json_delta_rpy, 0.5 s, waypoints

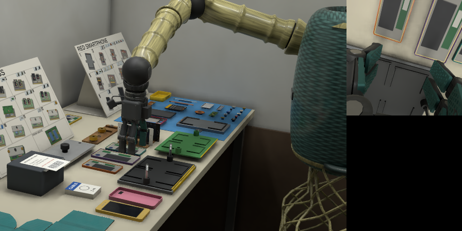R 676 232 878, 0 0 -100, -21 -98 0, 75. Base. Camera 373 1862 1494, 11 -95 -30, -99 -13 7

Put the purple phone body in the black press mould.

{"arm": {"position": {"x": 31.7, "y": -58.7, "z": -24.4}, "rotation": {"roll": 0.0, "pitch": 0.1, "yaw": 0.0}}, "base": {"forward": 0.2, "left": 0.0, "turn_left": 0.0}}
